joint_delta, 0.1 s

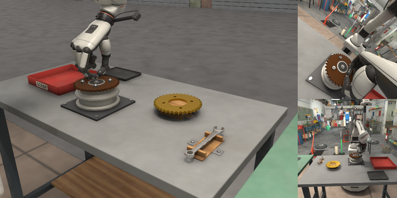R joints -7 40 67 -54 142 126, 589 49 80, 0 1 -100, -100 -9 -1, 0, tips 25 51 154, 26 80 156, 9 61 100, -14 57 90, -30 56 81. Torso joints 409. Base. Camera 18 -751 409, 66 64 -39, 69 -73 -1

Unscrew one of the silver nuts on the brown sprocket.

R447465560416423344501t501504499i501494498m500500495r500500496l501501497 B500500500
